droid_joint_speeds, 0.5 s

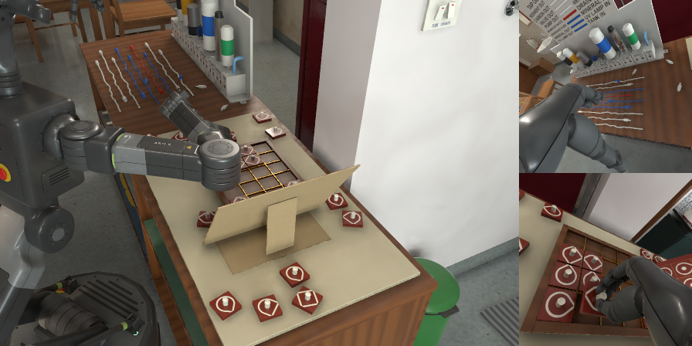R joints 93 73 -89 135 47 -101 113, 419 -343 93, 11 0 -99, 62 -79 6, 4, tips 15 37 124, 24 57 126, 6 56 124, -10 43 56, -22 42 51. L joints 118 38 -55 98 79 -115 54, 468 186 413, 0 0 -100, -100 0 0, 96, tips 15 12 123, 21 -106 124, 4 -106 125, -13 -107 122, -28 -104 102. Torso joints 205. Base. Camera -521 -1042 926, 68 40 -61, 52 -86 1

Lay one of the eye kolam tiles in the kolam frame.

[-0.07, 0.03, -0.04, 0.05, -0.12, 0.08, 0.03, 1.00, 0.000, 0.000, 0.000, 0.000, 0.000, 0.000, 0.000, 0.000, 0.000, 0.000, 0.000, 0.000, 0.000, 0.000, 0.000, 0.00, 0.00, 0.00, 0.00, 0.00, 0.00, 0.00, 0.00, 0.000, 0.000, 0.000, 0.000, 0.000, 0.000, 0.000, 0.000, 0.000, 0.000, 0.000, 0.000, 0.000, 0.000, 0.000, 0.000, 0.000, 0.000, 0.000]
